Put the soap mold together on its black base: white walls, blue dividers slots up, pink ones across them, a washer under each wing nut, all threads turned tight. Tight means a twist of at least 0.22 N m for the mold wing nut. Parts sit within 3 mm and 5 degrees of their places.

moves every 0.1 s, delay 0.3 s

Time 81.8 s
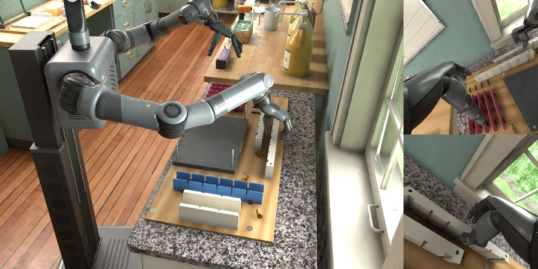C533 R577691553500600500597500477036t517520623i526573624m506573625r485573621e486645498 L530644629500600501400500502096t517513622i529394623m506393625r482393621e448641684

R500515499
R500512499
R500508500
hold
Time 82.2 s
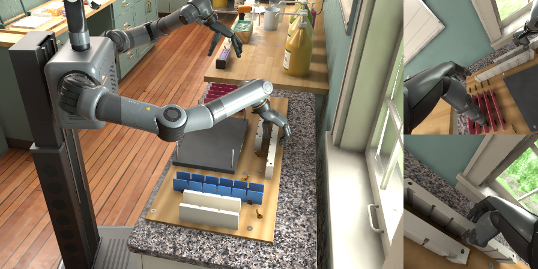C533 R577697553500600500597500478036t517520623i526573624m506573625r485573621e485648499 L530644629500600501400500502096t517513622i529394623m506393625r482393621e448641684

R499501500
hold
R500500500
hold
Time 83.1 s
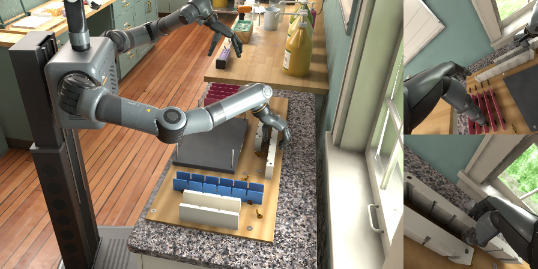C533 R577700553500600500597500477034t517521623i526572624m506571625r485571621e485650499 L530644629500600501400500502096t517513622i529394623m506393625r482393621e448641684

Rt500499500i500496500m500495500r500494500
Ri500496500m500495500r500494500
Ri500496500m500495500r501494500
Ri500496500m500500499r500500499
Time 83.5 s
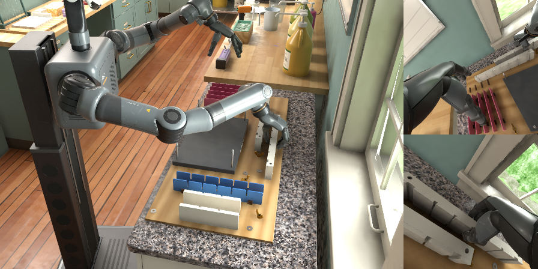C533 R577700553500600500597500478024t517525624i525567624m506565625r486565621e485650499 L530644629500600501400500502096t517513622i529394623m506393625r482393621e448641684

Ri500496500m500502500
Ri500496500
Ri500496500
Rt501510498i500497499m500498499
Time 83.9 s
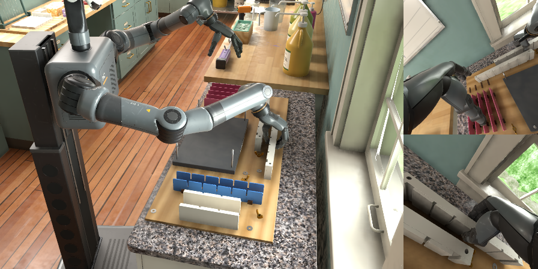C533 R577700553500600500597500478023t517522624i525562624m506562624r486561621e485650499 L530644629500600501400500502096t517513622i529394623m506393625r482393621e448641684

Rt502524494i499491496m500494497r500499500
Rt504536487i499484493m500490496r500497499
Rt504535486i498480491m500491496r500496499
R500497500t504534486i498479491m500489496
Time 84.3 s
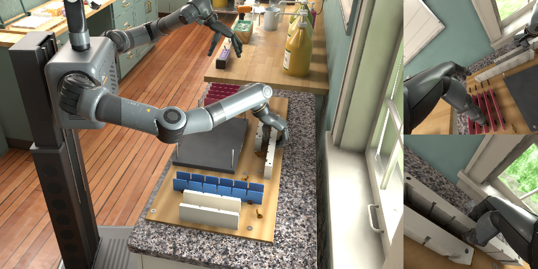C533 R577700553500600500597500477021t517524623i525560625m506562624r486563620e485650499 L530644629500600501400500502096t517513622i529394623m506393625r482393621e448641684

R500484500
R500468500r500496499
R500453500
R497446500
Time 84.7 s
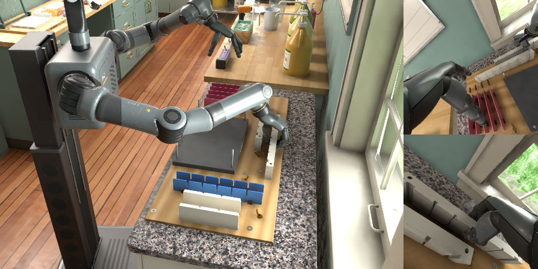C533 R576699553500600500597500477017t516527623i525561624m506562624r486562621e485650499 L530644629500600501400500502096t517513622i529394623m506393625r482393621e448641684

R489448502
R479458505
R465477508e496501484
R454492511
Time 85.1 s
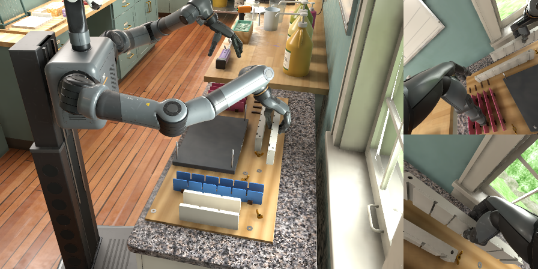C533 R576680553500600500597500477017t516527623i525561624m506562624r486562621e486642498 L530644629500600501400500502096t517513622i529394623m506393625r482393621e448641684

R448502512500500500500
R448503512
R459502509
R472501506
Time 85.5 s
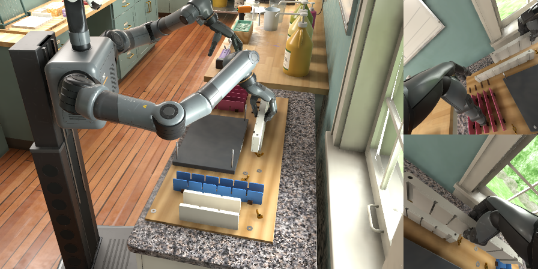C533 R560672557501600500597499478017t516527623i525561624m506562624r486562621e485641491 L530644629500600501400500502096t517513622i529394623m506393625r482393621e448641684

R486501504
R495500501
hold
hold
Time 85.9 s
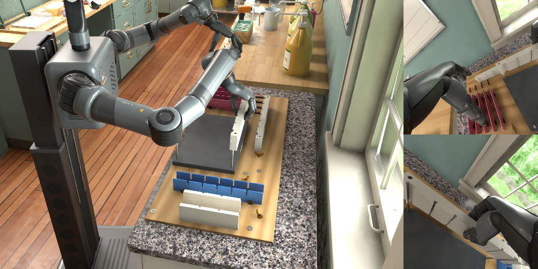C533 R545673560501600500597499478017t516527623i525561624m506562624r486562621e483643485 L530644629500600501400500502096t517513622i529394623m506393625r482393621e448641684

hold
hold
hold
R499500501
R499501502499499499500t505534486r500495498
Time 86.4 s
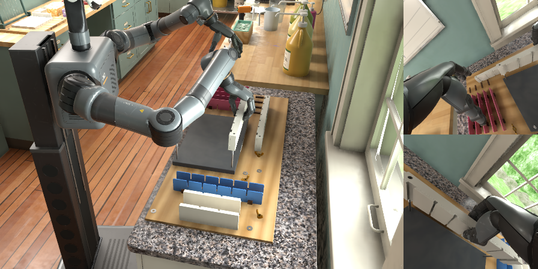C533 R544674560501600500597500478017t516527623i525561624m506562624r486562621e483643485 L530644629500600501400500502096t517513622i529394623m506393625r482393621e448641684

R499501502
hold
hold
hold
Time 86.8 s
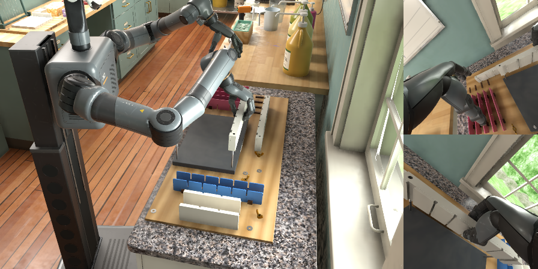C533 R544675561501600499598499478017t517527623i525561624m506561624r486562621e483643486 L530644629500600501400500502096t517513622i529394623m506393625r482393621e448641684

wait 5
R500498500501500500500
R500499499
R499500499
R499501500
R499502500
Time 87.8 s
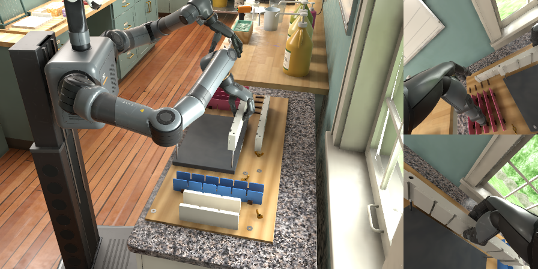C533 R544675561501600500598499479017t517527623i525561624m506561624r486561620e483643486 L530644629500600501400500502096t517513622i529394623m506393625r482393621e448641684

R499503500
R499503500
R500502500
R500502500e499506500
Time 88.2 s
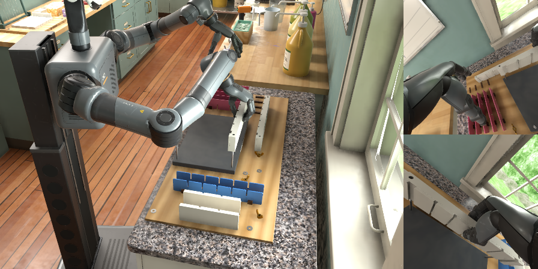C533 R544676561501600500598499478017t517527623i525561624m506561624r486561620e483644485 L530644629500600501400500502096t517513622i529394623m506393625r482393621e448641684

R499502500e499505500
hold
hold
hold
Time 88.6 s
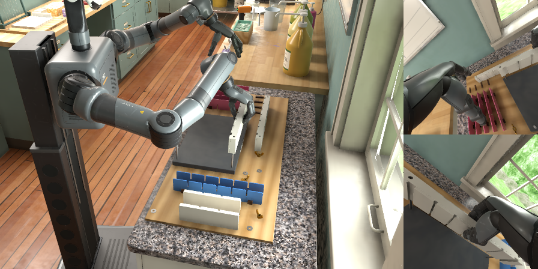C533 R544678561501600500598499478017t517527623i525561624m506561624r486561620e482645485 L530644629500600501400500502096t517513622i529394623m506393625r482393621e448641684

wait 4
R499506500
R499515500
R499522500
R500524500
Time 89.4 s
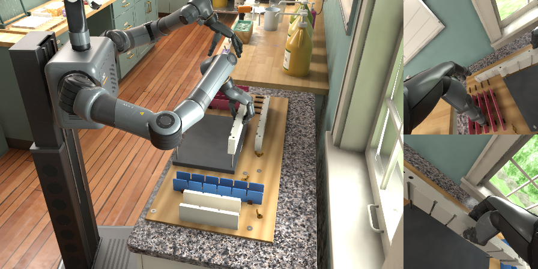C533 R544678561501600500598499478017t517527623i525561624m506561624r486561620e482646485 L530644629500600501400500502096t517513622i529394623m506393625r482393621e448641684

R499525501
R499522500
R499515500
R499509500
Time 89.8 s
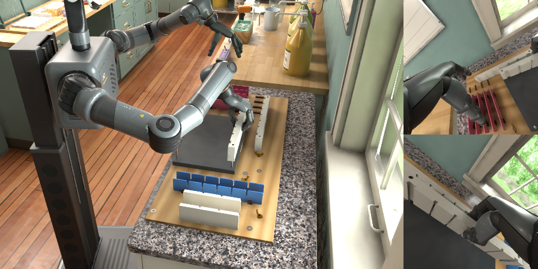C533 R544687561501600500598499479017t517527623i525561624m506561624r486561620e481649485 L530644629500600501400500502096t517513622i529394623m506393625r482393621e448641684

R499504500e498506500
hold
R499500500500500501500
hold
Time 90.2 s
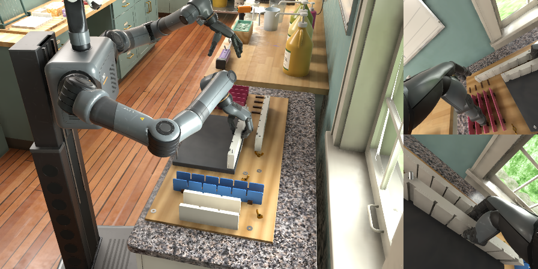C533 R544695561501600500598499479017t517527623i525561624m506561624r486561620e480652485 L530644629500600501400500502096t517513622i529394623m506393625r482393621e448641684

hold
hold
Re498508501
Re495515502
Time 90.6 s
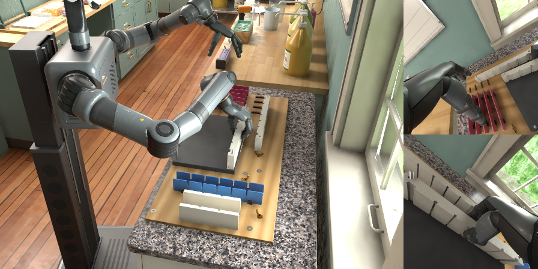C533 R544695561501600500598499479017t517527623i525561624m506561624r486561620e480653485 L530644629500600501400500502096t517513622i529394623m506393625r482393621e448641684

R500502500t503527491i499483493m500491496r500497499e494518503 Lt500498501i500502501m500502500r500502500
R500501500t501511498i499493498m500497499r500499500e497509502 Lt500493502i499507501m500508500r501508500
Rt500499500i500501500m500501500r500501500e500499499 L500500500t500489501i499511501m500512500r501512500
R500500500500500500500i500501500m500501500r500501500 Lt500489501i499512500m500512500r501512500
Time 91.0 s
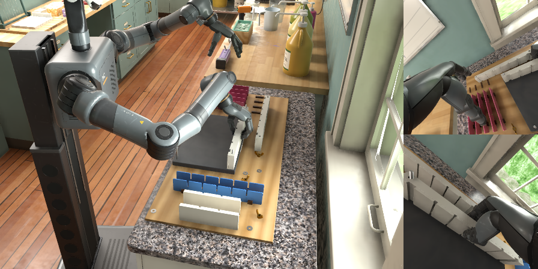C533 R544695561501600500598499479017t517527623i525561624m506561624r486561620e479656486 L530644629500600501400500502096t517513622i529394623m506393625r482393621e448641684

Rt500499500i500502500m500502500r500502500 Lt500488500i499511500m500512500r501512500
R499499500t500499500i500502500m500502500r500503500 Lt500489500i499512500m500512500r501512500
R500497500t500496500i501506500m500506500r500505500 Lt500488500i499512500m500512500r501512500
R500486500t500492500i501512500m500510500r499510500 Lt500497500i500501500m500503500r501506500
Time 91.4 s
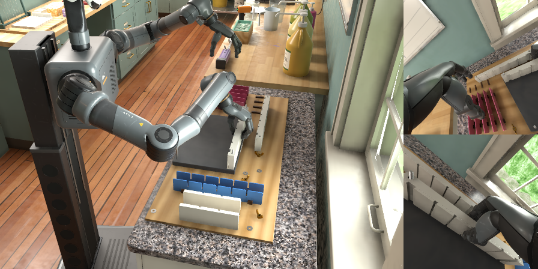C533 R544695561501600500598499479021t517525623i525563625m506563624r486562620e479657486 L530644629500600501400500502080t517502624i528406625m506404625r483405621e448641684

R500473499t500495500i501509500e506482498 L501501499t500491500i500504500m500502500r500505500
R500461497t500498500e507471493 L508507493500501500500t499500500i500502500m500502500r500502500
R498455492500499500500e505472492 L517514485500503500500t500497500i500505500m500505500r500503500
R495462477500498500500e496482480 L525520478500504500500t500496500m500502500
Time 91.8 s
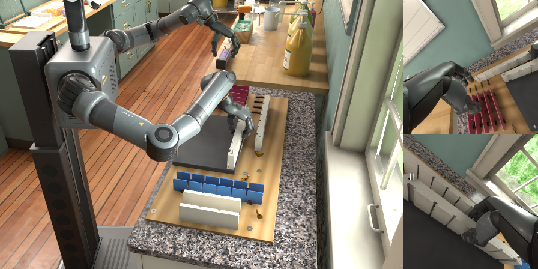C533 R544693561501600500598499479031t517521624i526569625m506569624r486568621e479656486 L530644629500600501400500502056t517490624i527418625m506417625r484418621e448641684

R492477461500496501500e486492467 L529523474500504500500t501482497i499509499m500504499
R489487451500495501500 L531525472500505500500t500498500i500501500m500502500
R488491449500495500500 L531525472500505499500
R487492450500495500500 L531525473500505499500
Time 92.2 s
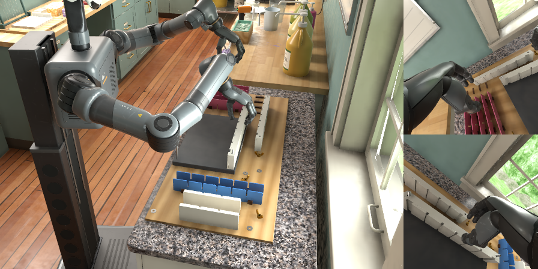C533 R543676557501600500598499480038t517519623i526574625m506574624r485574621e481646481 L537649624500600500400500505049t517487624i526421625m506420625r485421621e454644680

R487492451500496501500 L531526474500505499500
R488492451500496501500e465494466 L531526474499505499500
R488492450500495501500e461493467 L531526473499505500500
R488492450500495500500e458489469 L530526474500504500500
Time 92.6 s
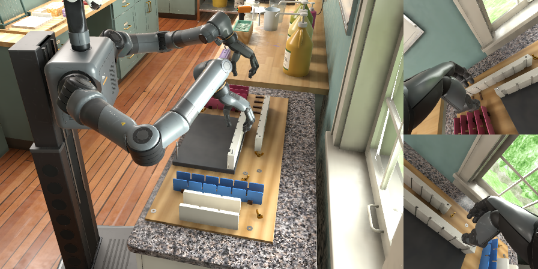C533 R538671535501600500599499487038t517519624i526574625m506574624r485574621e469644462 L551659612499600501401499512045t517483624i526423625m506422625r485422621e464648671

R488492450500496500500 L529527475500504499500
R488492449500496501500 L523534481500504499500
R488492450500495501500 L514539488
R488492450500495500500 L506537495499501499500
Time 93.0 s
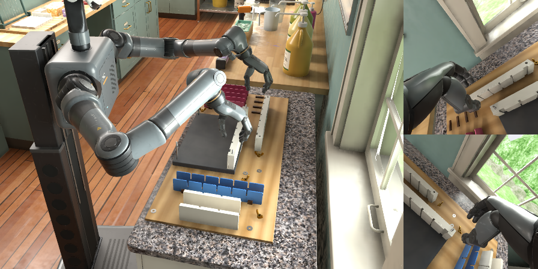C533 R533668514501600500600499494038t517519624i526574625m506574624r485574621e453640448 L564670602499600500402499519046t517484624i526422625m506422625r485422621e473652660

R487492451500496500500e455472490 L501527499
R488492456500496500500e463477495 L500514501
R490493460500496501500e470476499
R492495464500497501500e475488499
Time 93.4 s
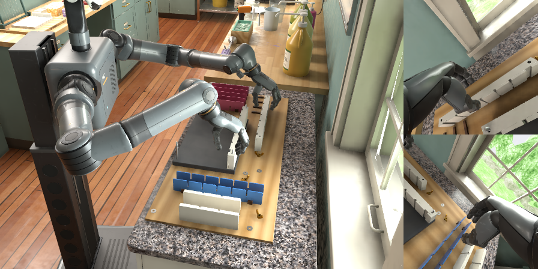C533 R528665492501600500600499502038t517519624i526574625m506574624r485574621e433630439 L571686595499600500403499523046t517484624i526422625m506422625r485422621e475657653

R493496471500498500500e484507498
R494498477500498500500e489516497
R496499487e494511498
Re500503500
